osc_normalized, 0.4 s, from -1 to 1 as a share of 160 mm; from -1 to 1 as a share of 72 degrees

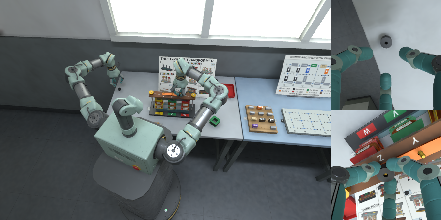R 506 -53 200, 0 -1 -100, 65 76 0, 17, tips 0 -16 145, 16 0 144, -10 14 144. L 498 486 90, 0 0 -100, 56 -83 0, 43, tips 0 29 147, 25 -15 147, -26 -15 146. Base. Camera -287 -358 1175, 52 28 -81, 43 -90 -3

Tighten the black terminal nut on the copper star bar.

[0.000, 0.000, 0.000, 0.000, 0.000, 0.000, 0.72, -0.013, -0.154, 0.083, 0.219, -0.030, 0.119, -0.094, 0.226, 0.126, 0.000, 0.000, 0.000, 0.000, 0.000, 0.000, 0.40, 0.000, 0.000, 0.000, 0.000, 0.000, 0.000, 0.000, 0.000, 0.000, 0.000, 0.000, 0.000]
